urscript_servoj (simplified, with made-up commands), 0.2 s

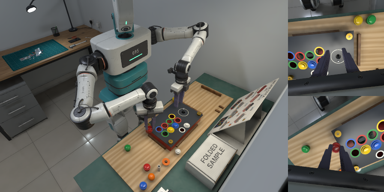R joints 76 42 -77 115 -98 97 -71, 398 -161 919, -1 0 -100, 61 79 -1, 23. L joints 104 27 -109 108 -82 75 -100, 409 86 927, 1 0 -100, -4 100 0, 40. Torso joints 376. Base. Camera 813 -588 1681, -54 51 -67, 72 70 -4
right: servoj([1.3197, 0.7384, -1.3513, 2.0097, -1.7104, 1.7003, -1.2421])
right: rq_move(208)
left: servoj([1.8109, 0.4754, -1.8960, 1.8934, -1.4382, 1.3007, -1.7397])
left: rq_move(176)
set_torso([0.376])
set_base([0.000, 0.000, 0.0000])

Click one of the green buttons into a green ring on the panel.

right: servoj([1.3432, 0.5789, -1.3621, 1.8988, -1.7210, 1.7113, -1.1961])
right: rq_move(254)
left: servoj([1.8396, 0.6208, -1.9477, 2.0447, -1.4734, 1.2842, -1.7575])
set_base([0.000, 0.000, -0.0003])
